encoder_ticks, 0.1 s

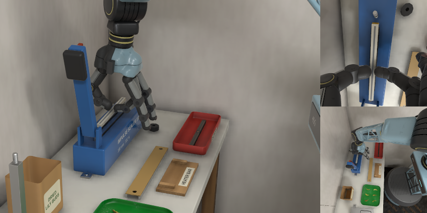R joints -24 40 -52 115 49 40 132, 649 -182 928, 11 -5 -99, -98 17 -12, 4, tips 0 -16 159, 30 98 176, 0 11 161, -30 100 175. Torso joints 490. Base. Camera 430 1016 1428, 8 -92 -37, -99 -10 3
1780,2500,1459,3361,2605,2508,3551,4,0,-16,159,30,98,176,0,11,161,-30,100,175,490,0,0,2048

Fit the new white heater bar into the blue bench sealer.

1794,2505,1477,3363,2626,2490,3533,0,0,-11,156,30,97,176,0,2,156,-30,99,175,490,0,0,2048
